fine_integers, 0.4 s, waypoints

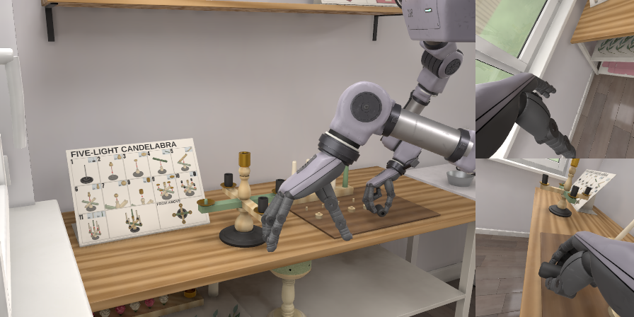R 17 -441 64, -3 34 -94, 100 7 0, 22, tips 14 29 124, 22 65 125, 5 66 125, -12 43 56, -28 40 51. L 317 325 303, -15 16 -97, -99 4 16, 96, tips 15 12 123, 26 -105 124, 5 -106 125, -16 -106 122, -40 -102 103. Base. Camera 384 1024 618, 7 -96 -26, -100 -7 0
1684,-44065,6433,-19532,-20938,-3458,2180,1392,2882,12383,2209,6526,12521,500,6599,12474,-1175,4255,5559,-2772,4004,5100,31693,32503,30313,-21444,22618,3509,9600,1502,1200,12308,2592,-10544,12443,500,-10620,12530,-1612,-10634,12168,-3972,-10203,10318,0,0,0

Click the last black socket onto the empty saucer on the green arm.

6710,-44220,5913,-18263,-22084,-2843,676,1942,5782,11233,2110,4829,11924,500,5511,12065,-1161,4228,5592,-2751,4012,5093,31746,32584,30354,-21433,22604,3513,9600,1500,1196,12309,2592,-10541,12444,500,-10617,12530,-1612,-10633,12168,-3972,-10201,10319,4,-2,1
